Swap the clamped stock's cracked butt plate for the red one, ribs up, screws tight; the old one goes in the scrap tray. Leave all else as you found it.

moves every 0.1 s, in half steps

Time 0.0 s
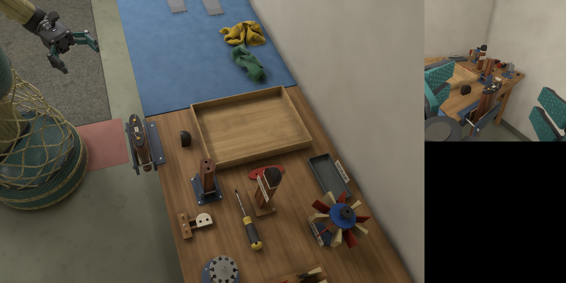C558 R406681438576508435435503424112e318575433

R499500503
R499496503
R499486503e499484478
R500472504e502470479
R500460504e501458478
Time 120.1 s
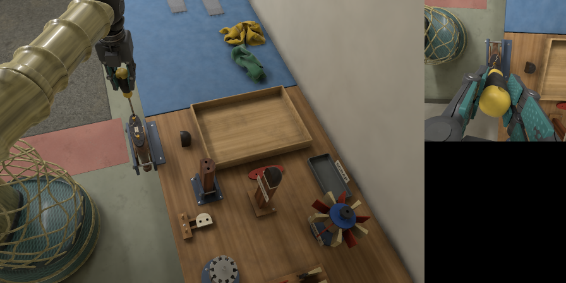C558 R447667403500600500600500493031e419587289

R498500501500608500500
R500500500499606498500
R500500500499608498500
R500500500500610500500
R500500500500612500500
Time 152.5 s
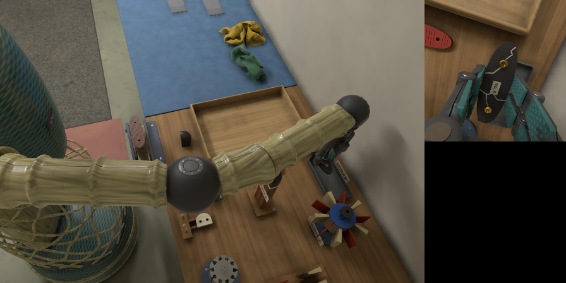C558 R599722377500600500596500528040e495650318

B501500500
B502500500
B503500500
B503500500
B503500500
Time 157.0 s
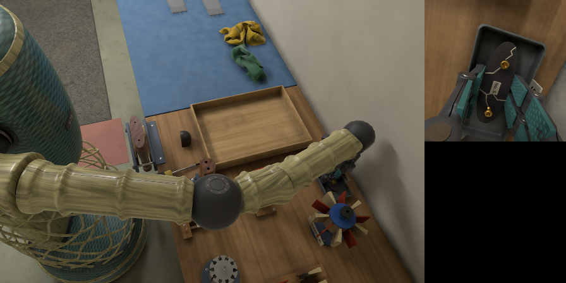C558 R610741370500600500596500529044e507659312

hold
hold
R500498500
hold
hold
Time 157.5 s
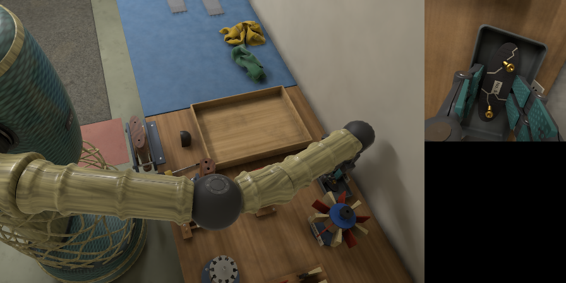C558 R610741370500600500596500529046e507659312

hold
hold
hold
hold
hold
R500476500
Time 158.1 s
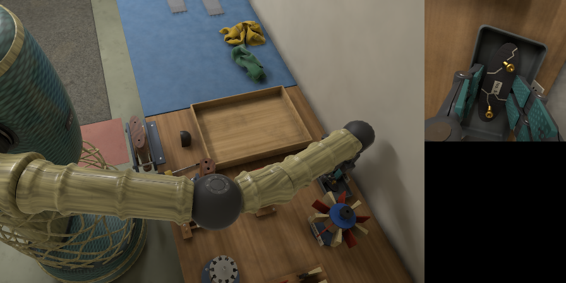C558 R610741370500600500596500529046e507659312

R500448500
R500418500502506495500
R498404501503512488503
R498394501507520477500
R496396500513528466500
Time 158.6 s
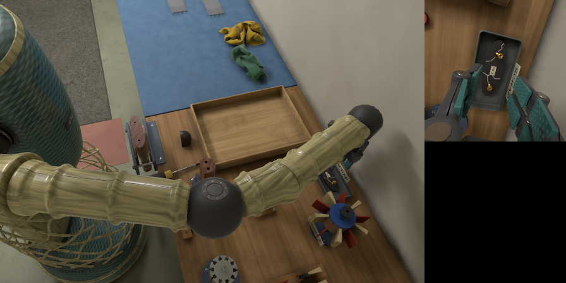C558 R610720370510599502597489520049e506645302

R491396500518534457500
R486396502523536454500
R477396504527538459500
R469398505532538464500
R458406504532538470500e460458428
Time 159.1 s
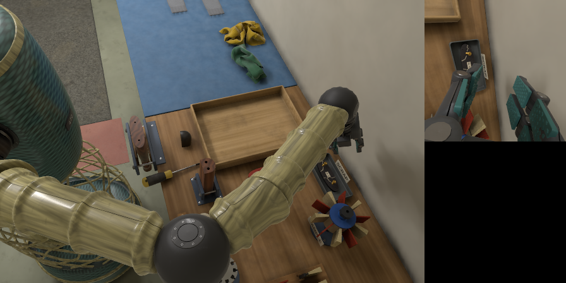C558 R605691371550586511586452481049e495625277

R444416503534540478500e462466436
R427434505533540491500
R413454507531538501500
R404484506528540514500
R401508506527540525500
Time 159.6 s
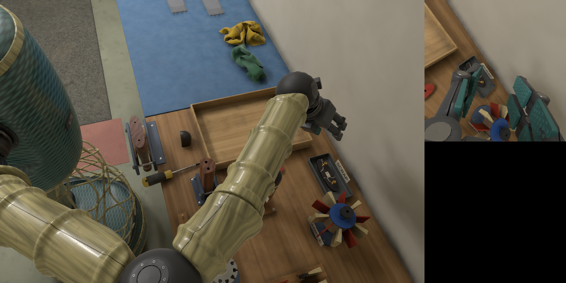C558 R584676372561578514567459438049e486617263

R406538506520540535500e498510490
R417560505515540543500
R432582505510540550500
R447594504503540554500
R464602503498538554500
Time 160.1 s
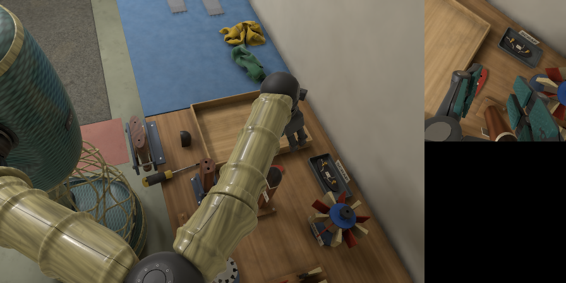C558 R563692373531595507547491412049e489622265

R475604503496534550500e535552543
R483594501497526541500e530554537
R491582500495520528500e526550532
R496560502496512515500e516534521
R498542501498506505500
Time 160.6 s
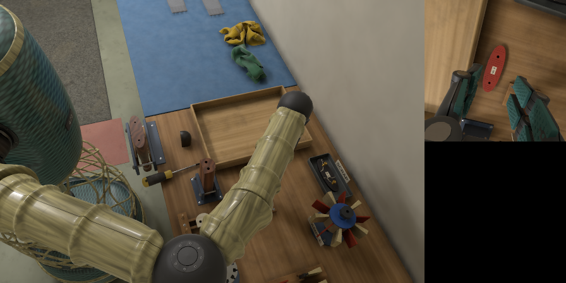C558 R559714373501600500528500404049e496634274

R498520501
hold
hold
hold
hold
R500500500e501486506
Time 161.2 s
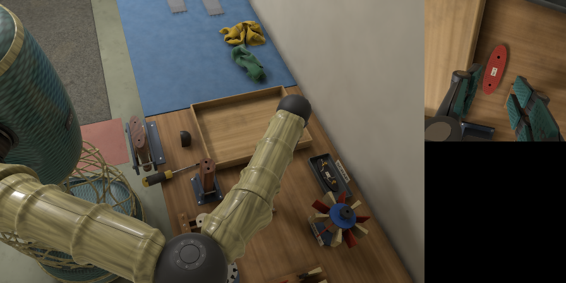C558 R559718373500600500526500404049e496635274

Re499454516
Re494426525
R498498501e493420532
Re492424535
Re491426539
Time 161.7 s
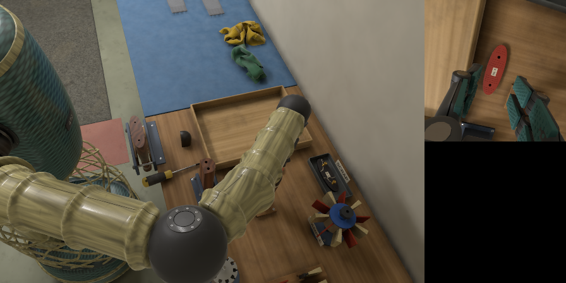C558 R559718373500600500527500404049e495618281

R500500500e491430544
Re490432546
Re488434552
R499498498e487436554
Re486440555
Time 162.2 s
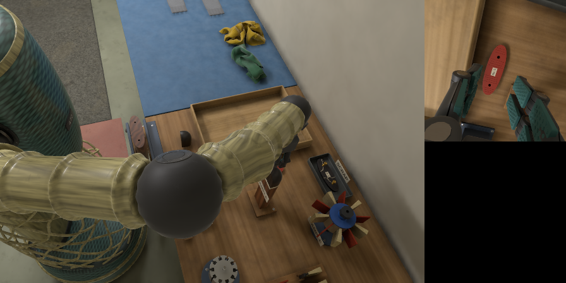C558 R559719373500600500527500404049e492600294

Re487446559
Re486450561
R500500500e485454564
Re485458564
Re483462565
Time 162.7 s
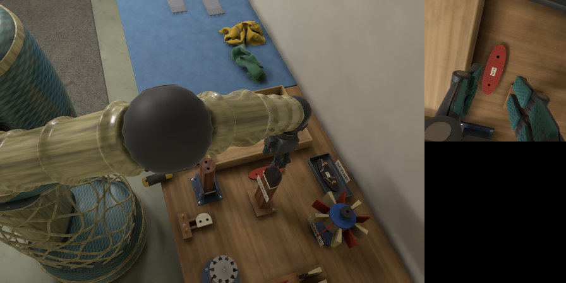C558 R559719373500600500527500404049e488586310

Re488472552
hold
hold
hold
hold
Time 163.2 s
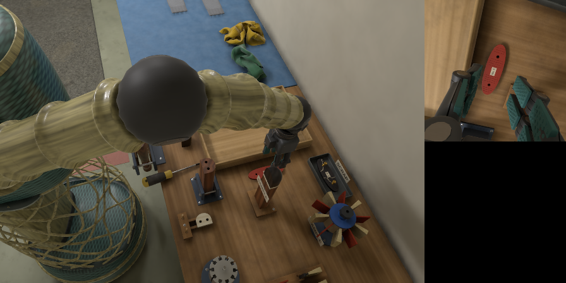C558 R559718373500600500527500404049e486583317

hold
R498516501e509516491
R496534500501502502500e516530482
R493548499e519534489
R492556502
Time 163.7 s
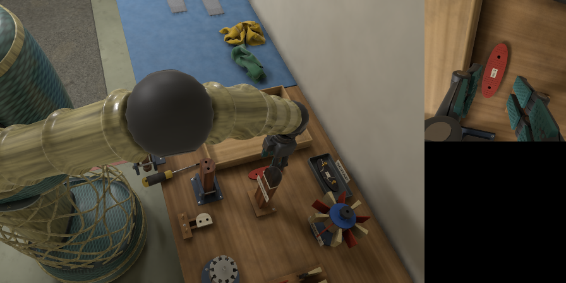C558 R558725373499600500526500403049e489588315

R491566504
R493572503
R498558501
R500536500
R498520501
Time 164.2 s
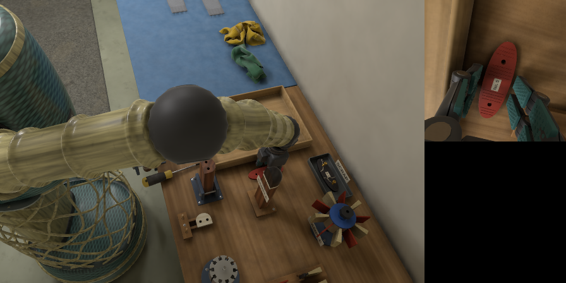C558 R557741373499600500526500403049e494597317

R498512501
hold
hold
R500500500500500500482
hold
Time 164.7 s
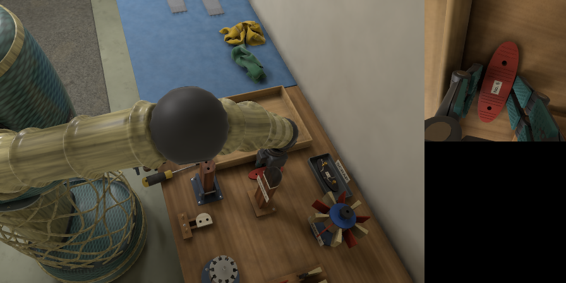C558 R557742373500600500526500403047e495598318

hold
hold
hold
hold
R498492501
R498480501
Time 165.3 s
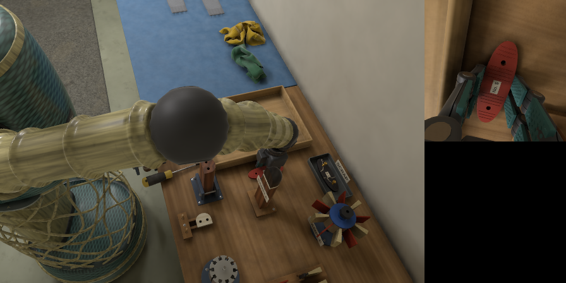C558 R557741374500600500526500403040e495598317

R500446500500496500500e481464493
R498414501500490500500
R493398503500482500500
R485398505500472500500
R475400507498466501500
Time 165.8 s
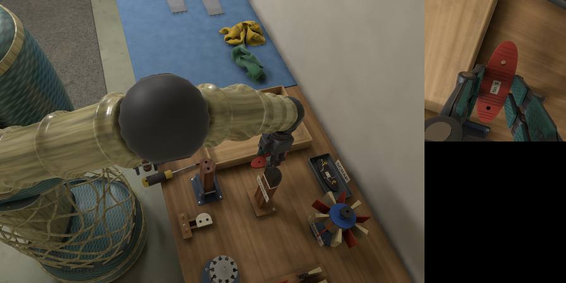C558 R555720374500600500539500408040e487585311

R461406511498462501500e460448470
R447416518501460502500e459450473
R433426522501456502500e460454470
R420442523499454503500
R413458526499452503500
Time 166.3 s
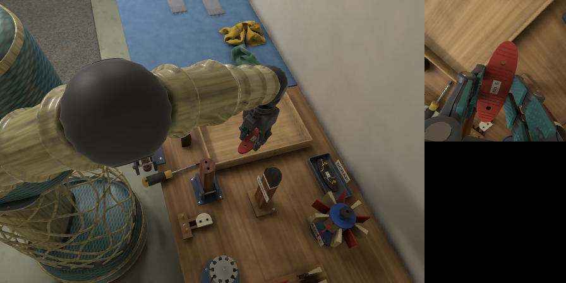C558 R537698379500600500574500433040e476572303

R406476530500450500500
R401488530501450502500
R400494530499450503500e482484490
R401500530499450503500e486484498
R400502530501452502500e489488501
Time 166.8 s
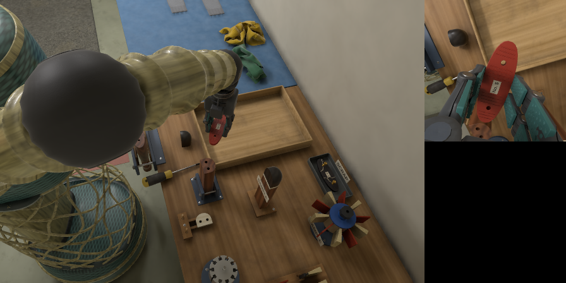C558 R513695387500600499596499471040e470566300

R400500532501454502500e491490500
R401500530501456502500e492492506
R401502530501458502500e492490510
R401500530501462502500
R401500530499466503500
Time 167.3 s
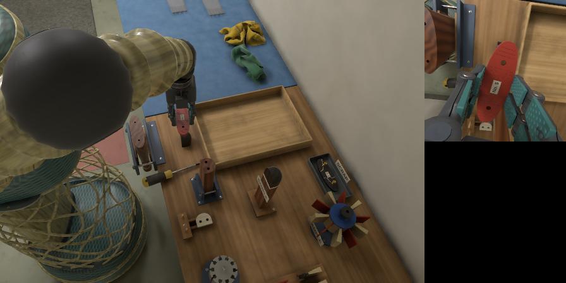C558 R484695396501600500599499514040e467562303

R411500527501472502500
R428502524501480502500
R452510515501488502500
R475518507e504498523
R493514503501498502500
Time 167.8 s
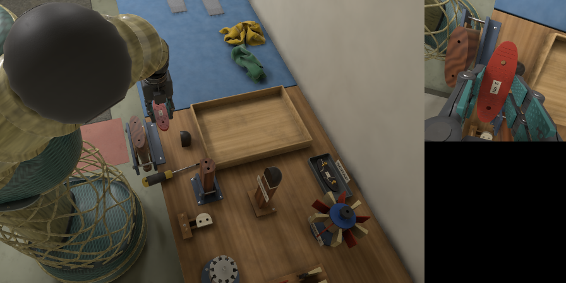C558 R469697400500600500596500528040e466560309

hold
R500500500
hold
R495500498
R475506494
